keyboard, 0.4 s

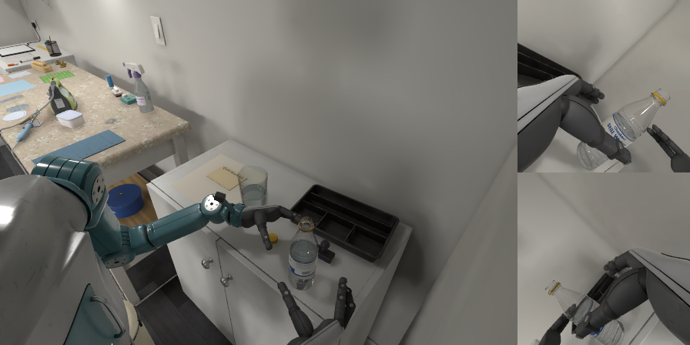R 87 513 311, -3 0 100, 100 0 3, 96, tips 15 -12 123, 21 106 124, 4 106 125. L 52 543 467, 52 0 -85, -85 0 -52, 96, tips 15 10 124, 21 -103 125, 4 -104 125. Camera 655, -2 60 80, 100 3 0

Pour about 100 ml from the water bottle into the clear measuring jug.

L> d27 s42 x12 thumb 0 -7 1 index 0 5 1 middle 0 4 0
